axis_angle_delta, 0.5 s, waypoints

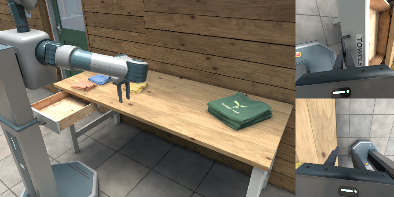R 393 -372 941, -1 0 -100, -99 14 1, 50. L 89 248 692, 67 -1 -74, 74 1 67, 12. Base. Camera -569 -1301 1648, 70 54 -47, 60 -80 -3

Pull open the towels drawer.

right position: 0.0 0.0 0.0
left position: 0.1 0.0 0.0; rotation: 0.76 0.62 -0.19 0.1; gripper: 2.8
base: 0.0 0.0 0.0
